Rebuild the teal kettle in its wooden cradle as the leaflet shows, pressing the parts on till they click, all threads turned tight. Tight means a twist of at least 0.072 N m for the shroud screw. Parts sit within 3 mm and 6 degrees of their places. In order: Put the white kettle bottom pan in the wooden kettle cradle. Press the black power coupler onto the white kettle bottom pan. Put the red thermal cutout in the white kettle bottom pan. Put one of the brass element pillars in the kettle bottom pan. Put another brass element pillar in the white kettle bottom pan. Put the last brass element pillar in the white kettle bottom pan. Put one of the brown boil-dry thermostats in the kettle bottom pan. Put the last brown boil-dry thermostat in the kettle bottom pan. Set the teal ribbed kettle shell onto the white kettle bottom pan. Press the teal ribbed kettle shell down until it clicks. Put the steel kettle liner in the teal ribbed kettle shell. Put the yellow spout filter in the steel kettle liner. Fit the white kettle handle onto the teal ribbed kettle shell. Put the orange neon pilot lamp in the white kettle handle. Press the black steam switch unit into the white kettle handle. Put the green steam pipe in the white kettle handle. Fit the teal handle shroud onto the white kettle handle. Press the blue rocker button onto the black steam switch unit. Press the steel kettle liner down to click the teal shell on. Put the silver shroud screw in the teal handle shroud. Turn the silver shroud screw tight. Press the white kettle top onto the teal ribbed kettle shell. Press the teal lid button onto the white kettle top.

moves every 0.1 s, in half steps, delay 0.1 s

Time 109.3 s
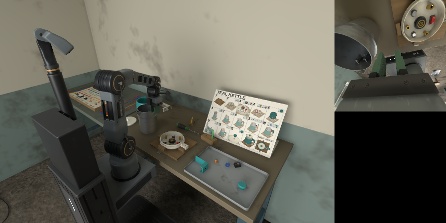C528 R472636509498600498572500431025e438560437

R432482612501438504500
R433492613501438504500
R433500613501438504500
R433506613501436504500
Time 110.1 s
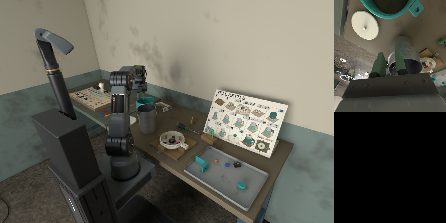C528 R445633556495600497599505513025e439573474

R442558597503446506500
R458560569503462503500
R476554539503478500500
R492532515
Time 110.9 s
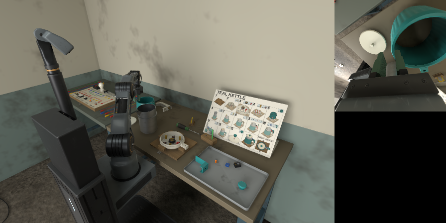C528 R433647578494600496585508552025e435593495

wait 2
R507516502
R511530506500502500500
R510534505
R504526502
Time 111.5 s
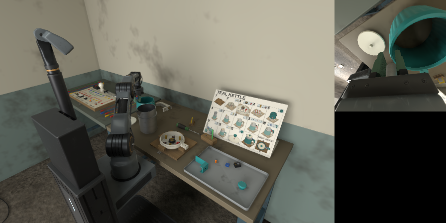C528 R434651578493600496586508551025e436594496

R500514500
R500506500
hold
R500500500500500500475
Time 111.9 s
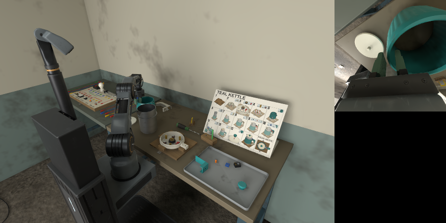C528 R434654578493600496586508551025e436594496

hold
R500500500
hold
hold
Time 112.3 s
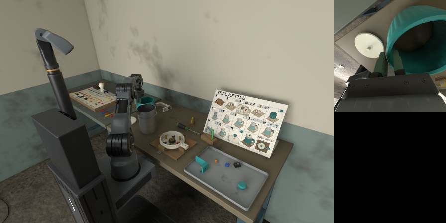C528 R434654578493600496586508551013e436594496

hold
hold
hold
R500476500
R503454497
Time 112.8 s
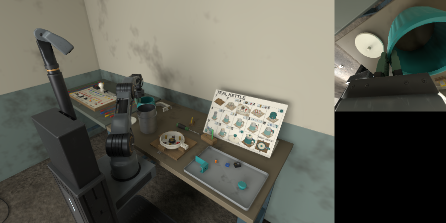C528 R434654578493600496586508551010e436594496

R519452488
R540464479
R568464465
R588456451
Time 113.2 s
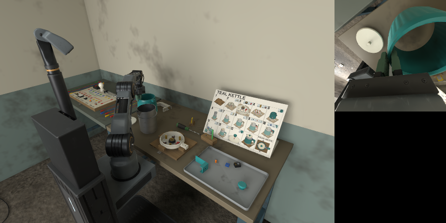C528 R438646576493600496586508551010e437591494

R599452442
R599454439
R596456436500498497500
R596458430
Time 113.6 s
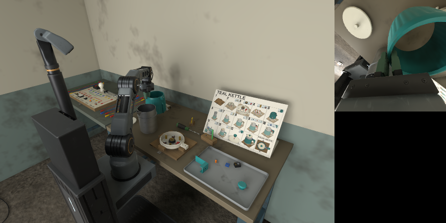C528 R457637564493600496586508551010e445580483

R591464422
R583470416
R569480404
R557490393500498500500
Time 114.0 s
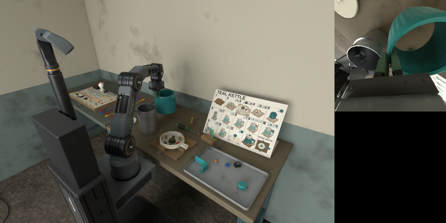C528 R476629548493600496585508552010e450572471

R540502384
R525510379
R511516379
R503520380
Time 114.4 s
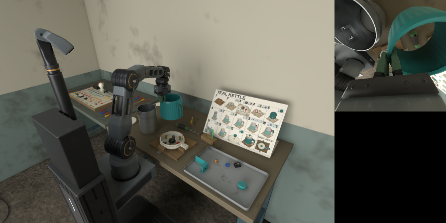C528 R485629524493600497585508553010e447564453

R499522378
R496522378
R496522378
R496522384
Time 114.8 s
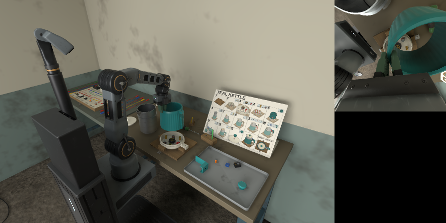C528 R485634498493600497585508553010e439560436

R497518408
R497512435
R500506467499498499500
hold
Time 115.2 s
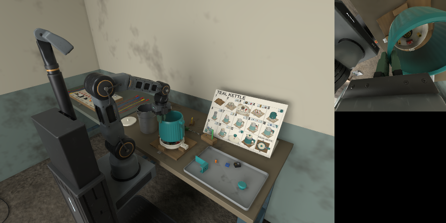C528 R484638477493600496585508553010e428560425

R500498500
hold
hold
hold
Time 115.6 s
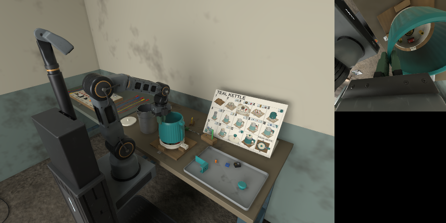C528 R484638476493600496584508553010e428560425

hold
hold
R503516500500498500500
R503528500
R501526499500498500500
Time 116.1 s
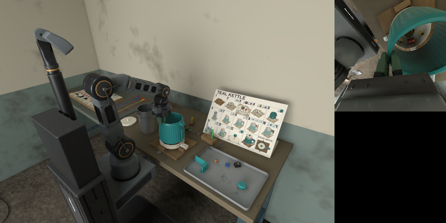C528 R484641477493600495584509554010e429560426

R500516500
R500512500
R500510500
hold
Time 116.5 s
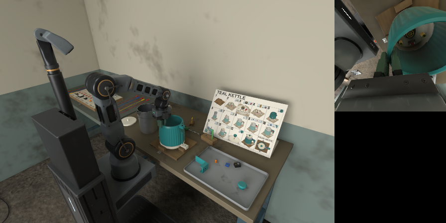C528 R484644477493600495583509555010e430560427

hold
hold
R500500500
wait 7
R500500500500500500510
R500500500500500500504
hold
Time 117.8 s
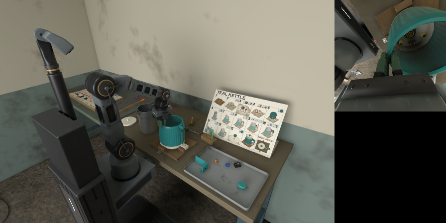C528 R484644476493600495583508555010e430560427

hold
hold
hold
hold
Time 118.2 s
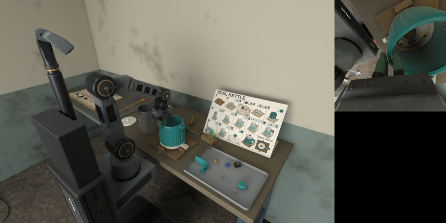C528 R484644476493600495583508555014e430560427

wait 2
R500494500
R500486500
R500476500
R503472500500500500540
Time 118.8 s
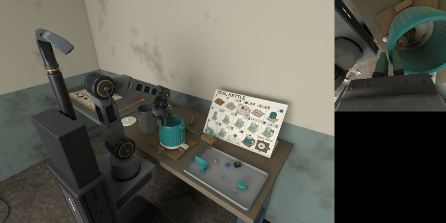C528 R484642476493600495583508555014e430560426

R511478500500500500540
R522484504501500499540
R539490507503500497540
R553494511505502493540
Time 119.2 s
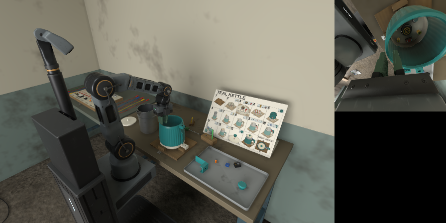C528 R487638477494600496583507555021e429560426

R562500511505502493540
R560506510505502493540
R546512509503500494540
R530514505502500496540
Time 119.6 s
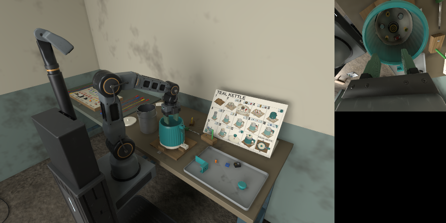C528 R499638479498600499584502554057e435560431

R513508502500500497533
R503502500501500499500
hold
R500500500
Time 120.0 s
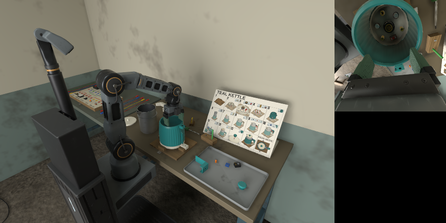C528 R502640479500600500584500554094e438560433

hold
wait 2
R500506500
R500512500
R500512500
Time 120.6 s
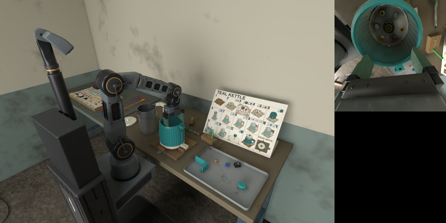C528 R502640479500600500584500554094e438560433

R500508500
R500510500
R500514500
R500518500
R499520501
R499522501
R499526501
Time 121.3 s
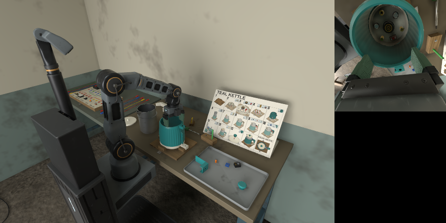C528 R502641479500600500584500554094e439560434

hold
hold
hold
R500512500
R500496500
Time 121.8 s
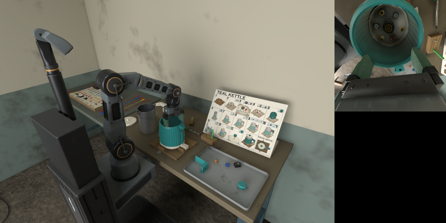C528 R502641479500600500584500554094e439560434

R500476500
R499456501
R491456514
R482466530500498500460
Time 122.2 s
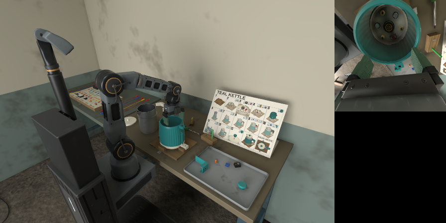C528 R502635480500600500584500554094e436560432

R465472559500494500460
R450478584500492500460
R444486598500490500460
R442492600500490500460
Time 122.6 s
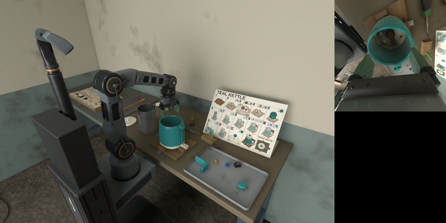C528 R495630491500600500582500557083e437560433

R439496599501490501460
R439500599501492501460
R441506601501492501463
R441510601501490501500
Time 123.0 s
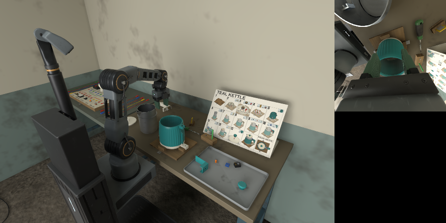C528 R483629512500600500578500562047e441560441

R441516598500490500500
R444522593500492500500
R457528572501494501500
R474528546501496501500
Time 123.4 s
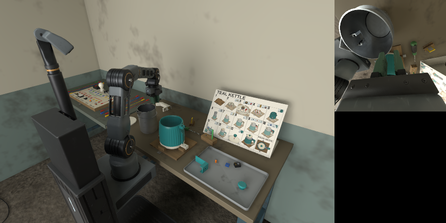C528 R471632533500600499574500567019e443564455

R489518521
hold
hold
hold
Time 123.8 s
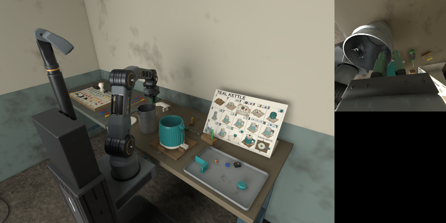C528 R468636539500600499573500569019e444566460

hold
hold
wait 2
R503522500500496500500
R504542502501494499500
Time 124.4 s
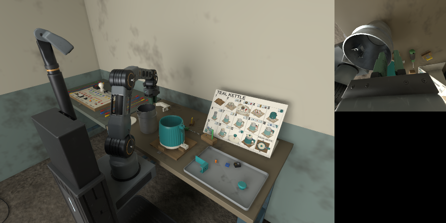C528 R468636539500600500573500569019e444566460

R504548502
R500538500500498500500
R499522499
R500508500
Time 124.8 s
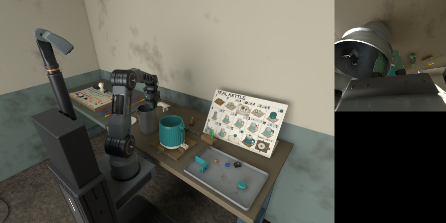C528 R468645539500600500571500571019e445567463

hold
R500500500500500500481
hold
hold
hold
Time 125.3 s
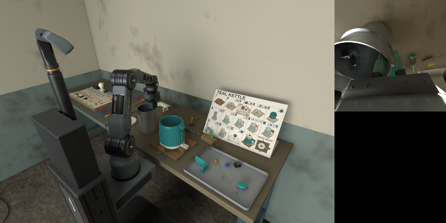C528 R468645539500600500570500571014e445567463

hold
hold
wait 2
R503476500
R501452499
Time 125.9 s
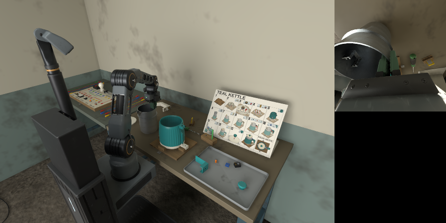C528 R468645539500600500571500571005e445567463

R500438497
R502434496499502501500
R510414491499508501500
R521394481500516500500
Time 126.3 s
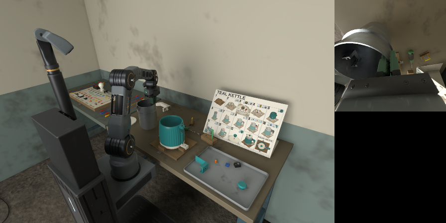C528 R469634539501600500571500571005e444566460

R531388466500524500500
R543396452500534500500
R553410440501544501500
R559424429500550500500
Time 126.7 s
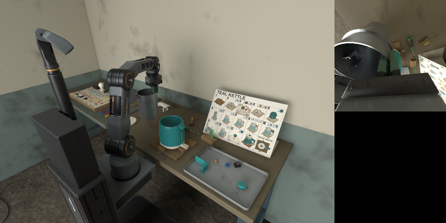C528 R475612532501600500582499557005e444563453

R564436419499556501500
R566448412499560501500
R568460405499564501500
R566472401499566501500
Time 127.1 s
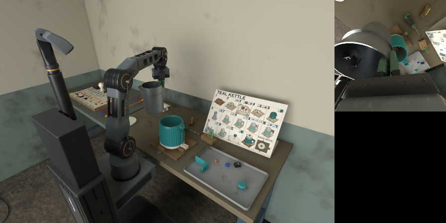C528 R488598515500600500598500520005e443561444

R562482396499570501500
R559492393499572501500
R555504392499574501500
R552516397499572501500
